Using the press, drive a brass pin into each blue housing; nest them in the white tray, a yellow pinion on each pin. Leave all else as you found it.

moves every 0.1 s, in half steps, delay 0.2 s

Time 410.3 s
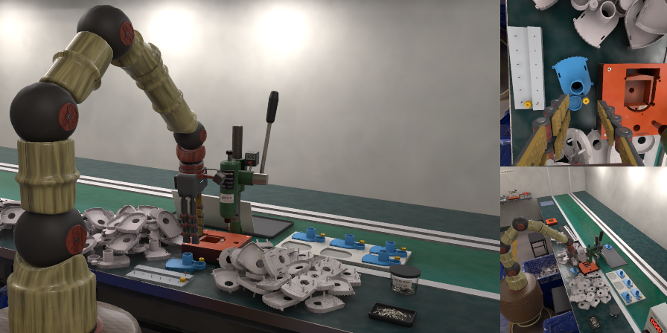C511 R467620626507599515549484586045e427491539

R490490493517568509500
R492494491515568511500
R492498491517568512500
R490500493518566513500
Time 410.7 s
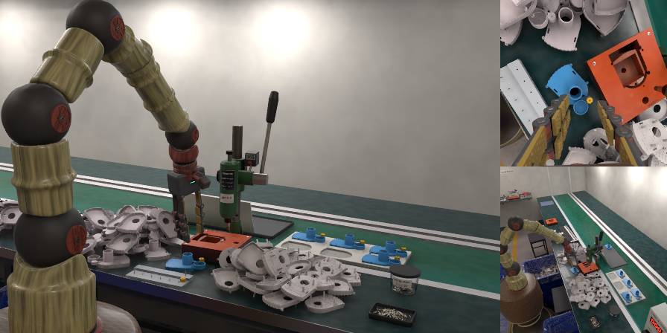C511 R465619625509597521580480556045e424489534

R489504491518566513500
R489506491519566515500
R489510491519566515500
R490510493518560516500
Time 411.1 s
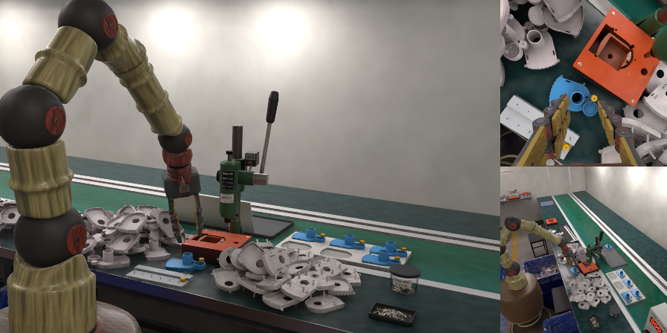C511 R463620624512595528598484511045e422489530

R493510493515552516500
R496506496512538513500
R496504496510526507500
hold
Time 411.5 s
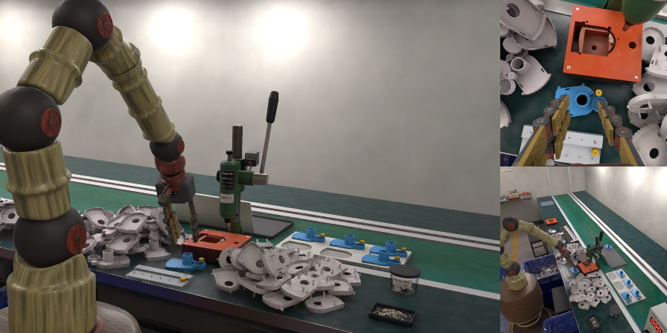C511 R461623623514593534595496470045e421489528

R499498496501504501500
hold
hold
R504514504
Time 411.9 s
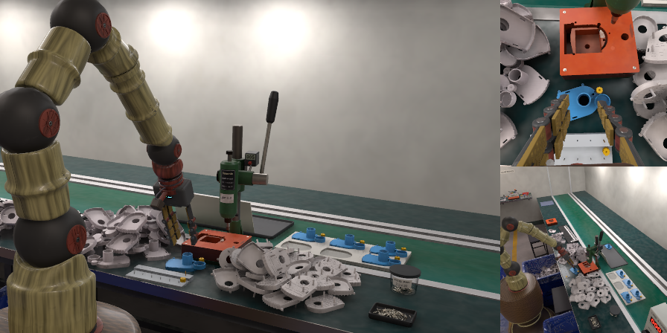C511 R461623623515592536593500462045e420489527

R508532512
R509548516
R509548519
R507540513
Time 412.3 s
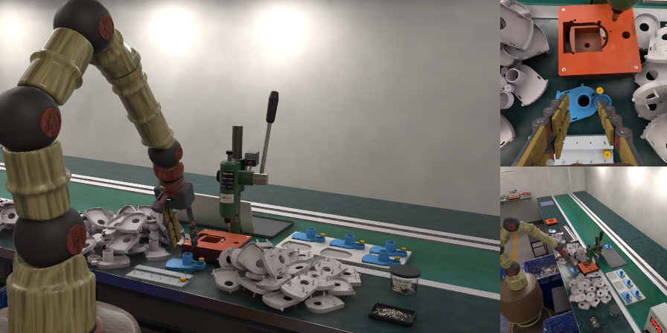C511 R462628624515592535593500463045e423491533

R505528509
R503512503
hold
hold
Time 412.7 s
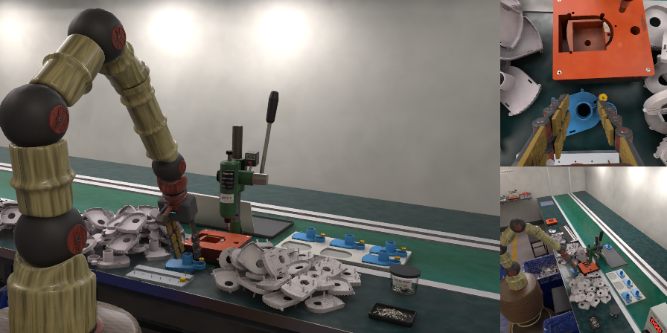C511 R463636627515592535593500463045e425495539

R500496497500500500472
hold
hold
R501496499
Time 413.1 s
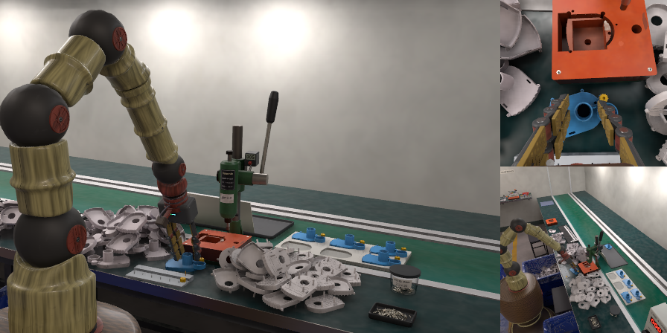C511 R463636627515592535593499463045e425495539

hold
hold
hold
hold
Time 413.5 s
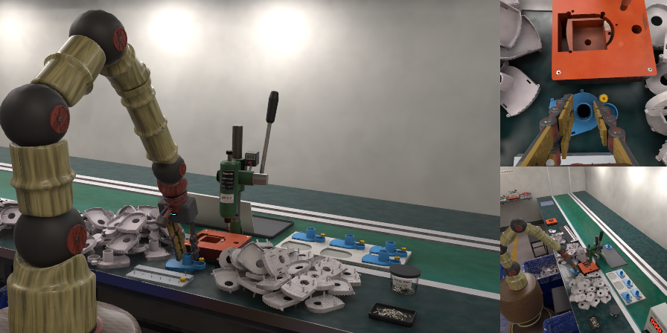C511 R463636628515592535593499463028e425495539

hold
hold
R500476497
R503452497
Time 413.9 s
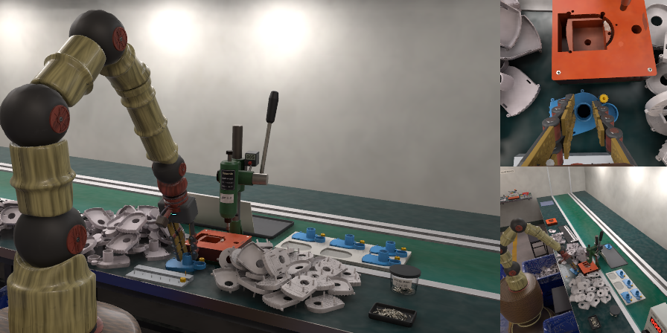C511 R463636627515592535593499463027e425495539

R514422498500502500500
R530406494500506500500
R550400492500510500500
R566406488500512500500
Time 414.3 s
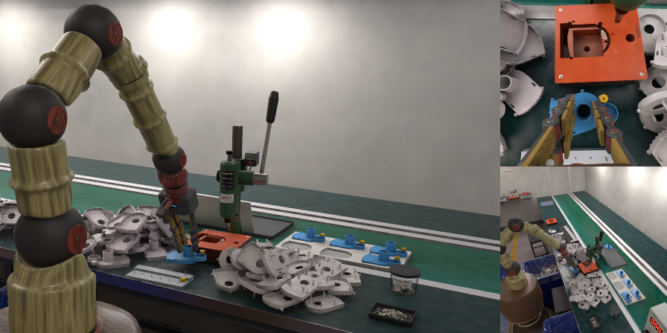C511 R464626627515592535592499462027e423490531

R577412489500512500500
R582416492500514500500
R588426495499514499500
R593434501499514499500
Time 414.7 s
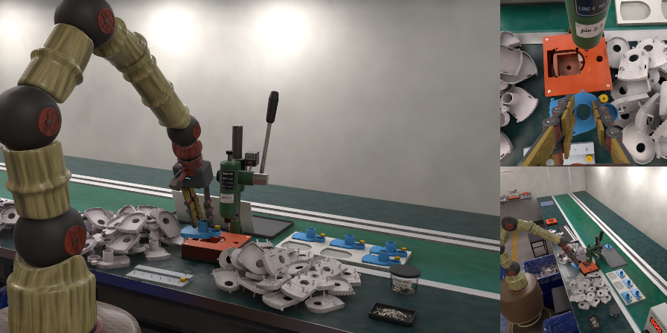C511 R477607625517592534589500455027e423486525

R602446507499514499500
R606458511500514500500
R608474517500514497500
R608486523500512497500
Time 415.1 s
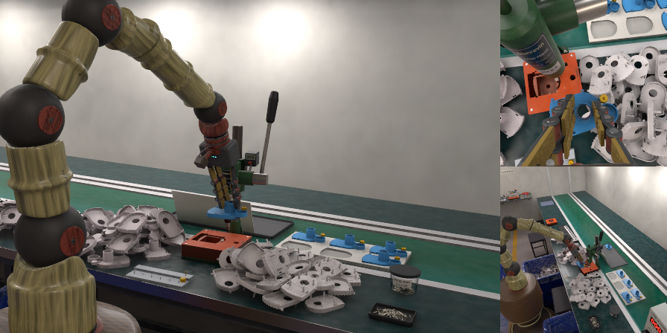C511 R497595626520593532585500447027e429486529

R607496527500510497500
R606504530501510499500
R606512532501508499500
R603520535501508499500
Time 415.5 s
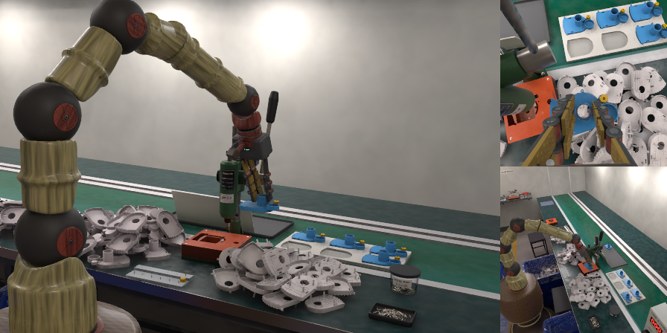C511 R522593632523593529580500439027e441491539

R599530536
R593538539502506496500
R589546540
R585552544500504497500
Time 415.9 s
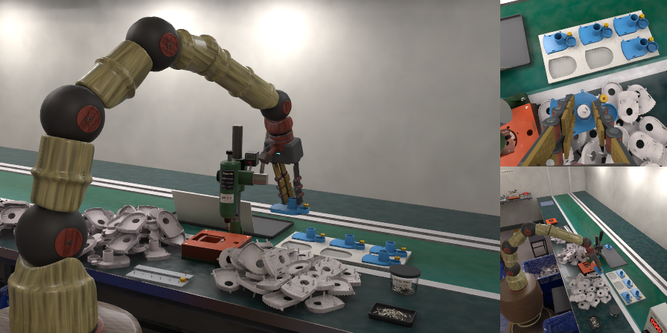C511 R540598638523593528577500436027e456501550

R582558544
R582560544501502499500
R579560544503502497500
R575560543503502497500
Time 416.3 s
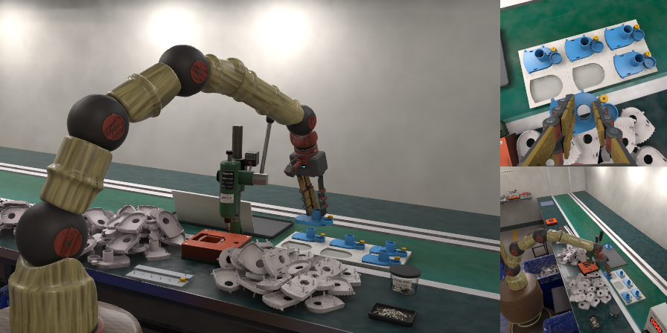C511 R558609647524593527576499435027e470516561

R558564533
R540564526
R519552515
R505536506
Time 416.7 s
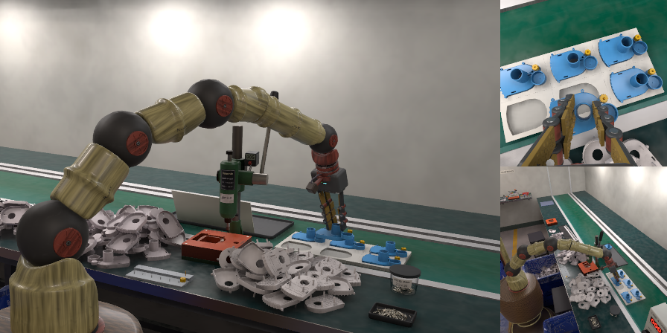C511 R573625655525593527575499434027e480532568

R497516500
R496504498
R497496500500502500500
Re501524507
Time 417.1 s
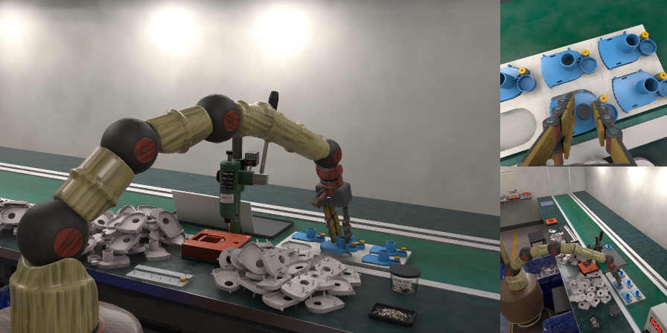C511 R574630656526593528575499434027e482535569

R497496500
hold
hold
hold
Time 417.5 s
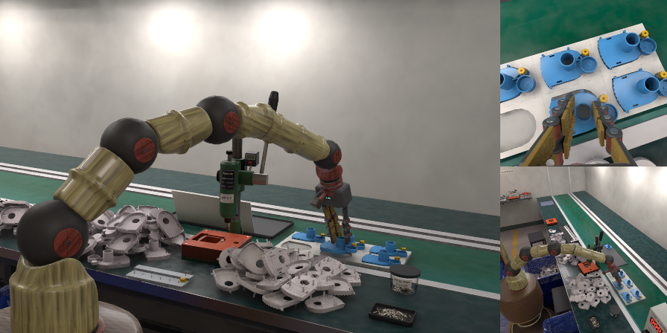C511 R575630656526593527574499433027e482536569

hold
R493494498
hold
R494494500
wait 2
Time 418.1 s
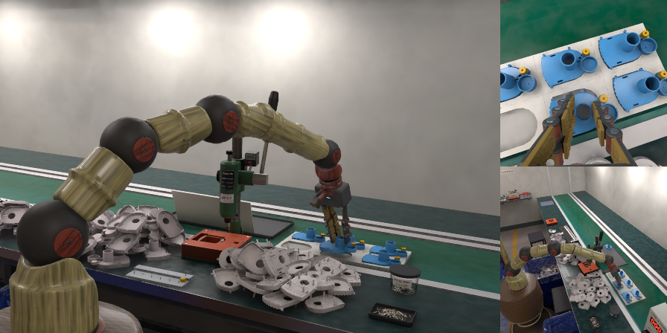C511 R574630656526593527574499433027e481536569

hold
R499504501499500501500
R501514504496500504500
R504518507494500505500
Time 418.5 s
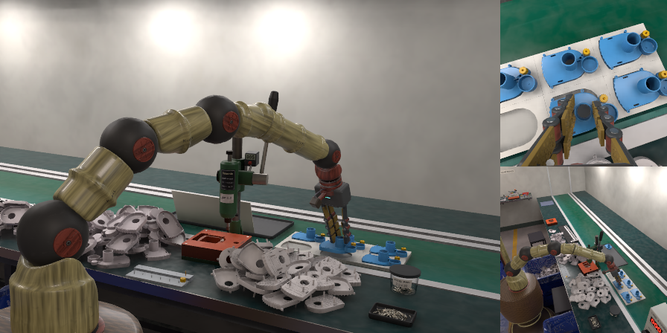C511 R574630656526593527574499433027e481537570

R505514509496500504500
R504504507
R503500506
R499500501503500497500
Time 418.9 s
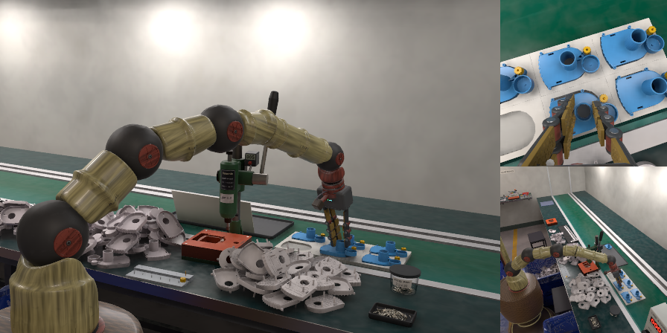C511 R575634658522594524574499433027e484543573

R497504497504500496500
R495502494506500495500
R495502494506500495500
hold
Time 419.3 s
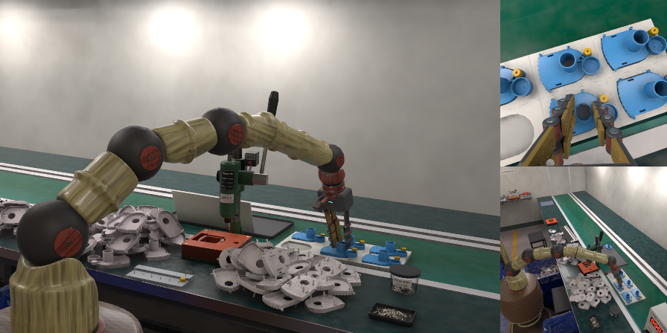C511 R576635659524594526574499433027e484542572

hold
hold
hold
R496498498
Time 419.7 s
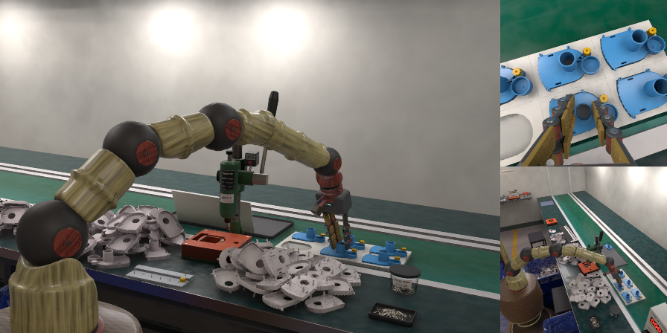C511 R575635658526592528574500433027e483540571

R496498498500500500510
hold
hold
hold
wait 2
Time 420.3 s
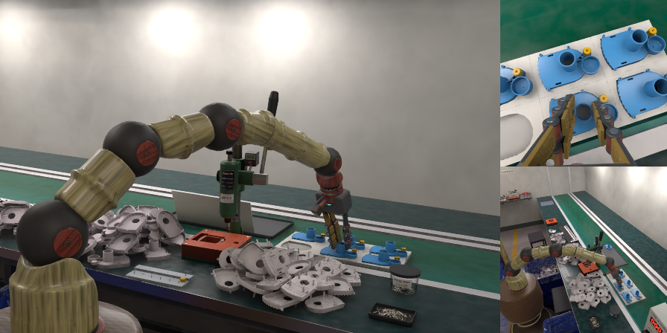C511 R575636658526593528574500433030e483540571

hold
hold
hold
R496478496
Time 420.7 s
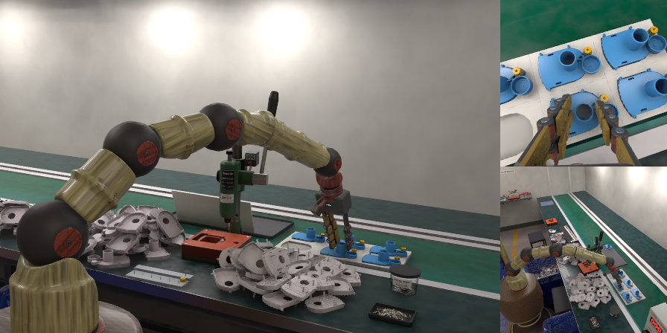C511 R575636658526593528574500433037e483540571

R490456490500500500476
R479434484501506501500
R467426479501514504500
R447424472502530511500
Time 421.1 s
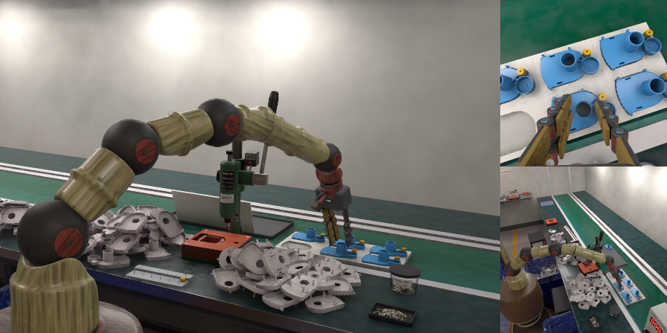C511 R574629656526593528573500432037e481535569

R432424468506544519500
R419424463508554523500
R417424463508558523500
R414430463506562524500
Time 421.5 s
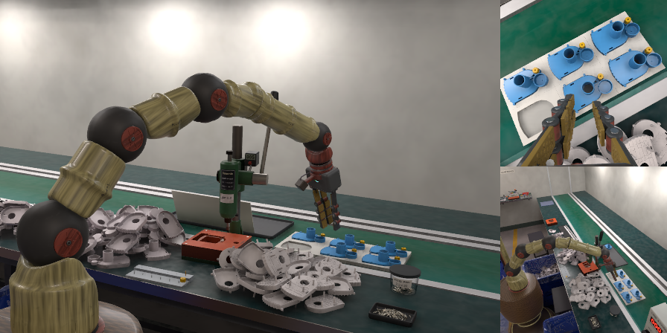C511 R561615650523594525552510415020e472520563

R411438460506564524500
R407448458505564523500
R405456457505566523500
R404466458503566521500
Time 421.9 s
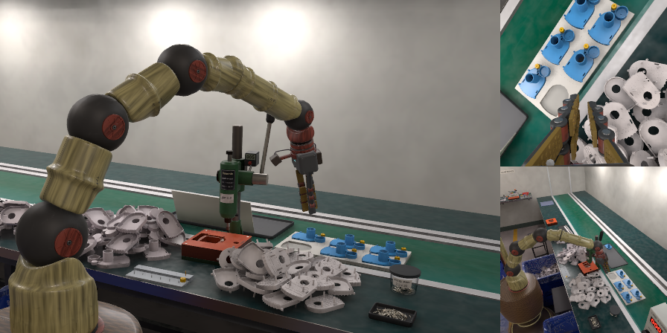C511 R542601641518596521504521402013e460506556

R405476457502568523500
R404486458501568521500
R405492457501568521500
R404502455499568520500
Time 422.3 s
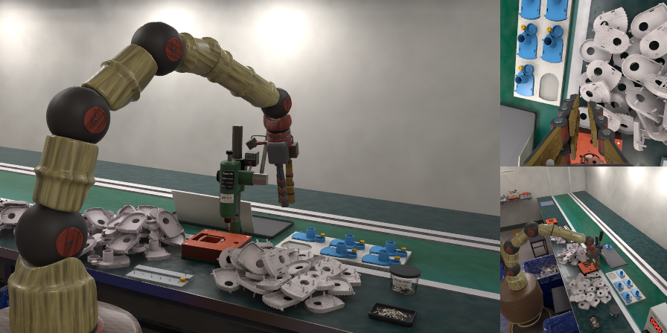C511 R525598634514598517461521410013e449497548

R404508455498568518500
R403518457498568515500
R403526457498568515500
R403538454497566514500
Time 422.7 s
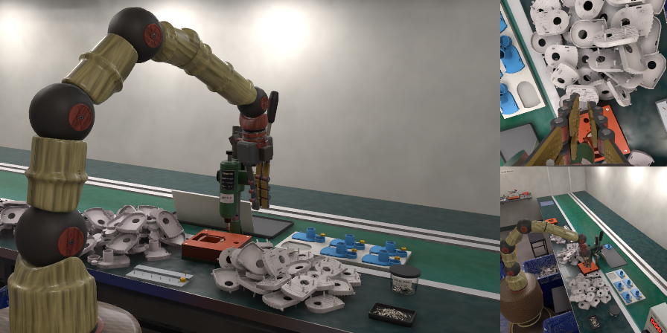C511 R503600625508599511419513443013e440491541

R407544455495564513500
R411556457494562511500
R415562461494558511500
R419568463495554510500
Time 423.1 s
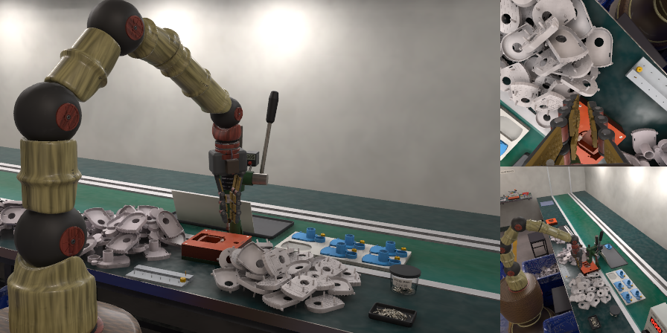C511 R485611616504600506401505484013e433489537

R425568463494552508500
R429564465494548505500
R439556469496542504500
R454540477497530503500
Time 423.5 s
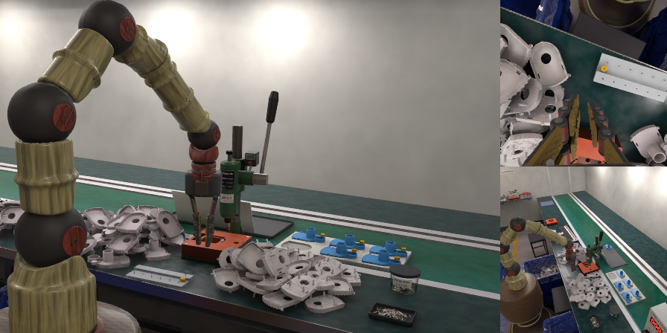C511 R471623610501600501401501515013e429490537

R471526483497520503500
R486510491
hold
hold
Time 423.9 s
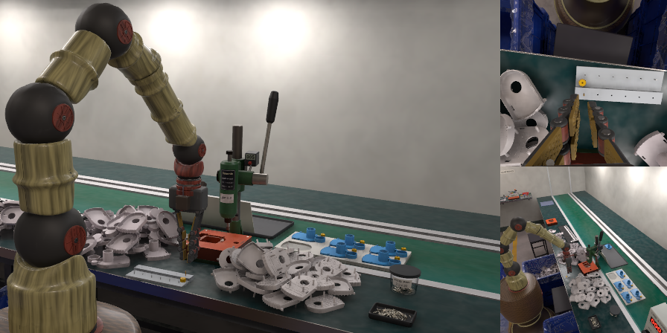C511 R464630607500600499405500531013e428491538

hold
hold
R501498499
R504498499
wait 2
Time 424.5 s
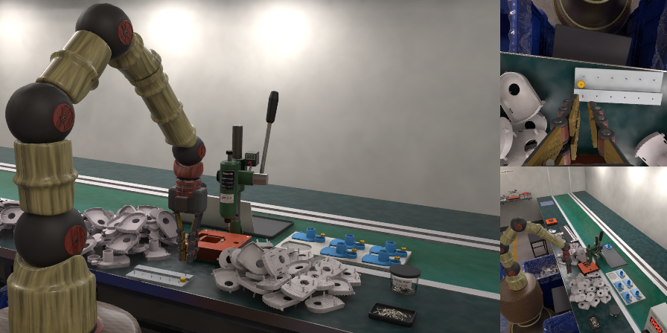C511 R464630607499600499405499530013e429491538

hold
R499510496500502500500
R499522496
R499530496
R499528499501500499500
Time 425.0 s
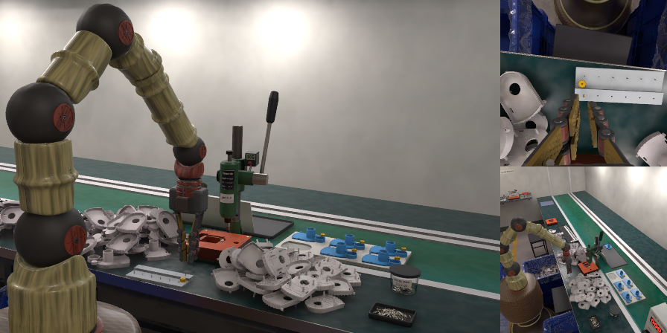C511 R464632607499600499405499531013e429492540

R499522496
R500514497
Re501516504
R501500499
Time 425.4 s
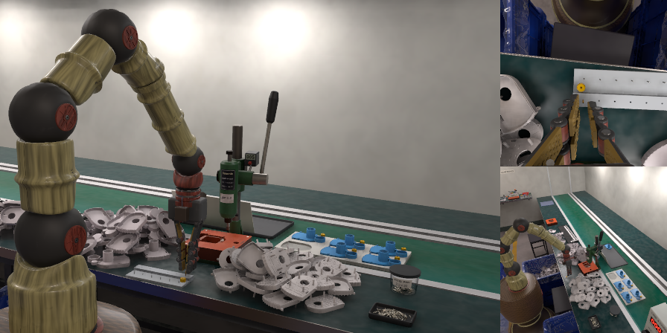C511 R464637607500600499405500531013e430494542

hold
R500498497500500500487
hold
hold
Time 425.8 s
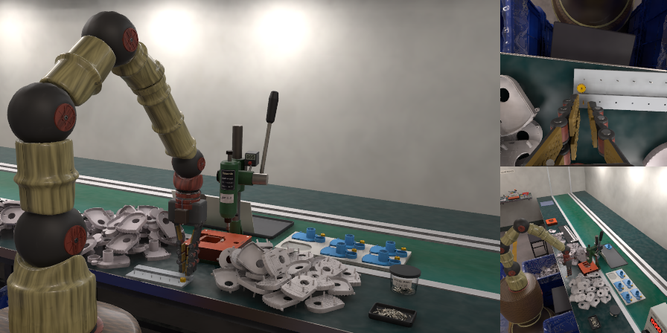C511 R464638607500600500405500531013e430495542

hold
hold
hold
hold
